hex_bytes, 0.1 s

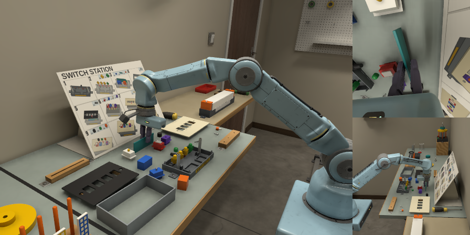R -97 403 869, -4 100 -9, -85 1 52, 13. Camera 437, 2 34 94, 100 -5 0

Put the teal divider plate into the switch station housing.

81B7FB80E8037C6801D1C
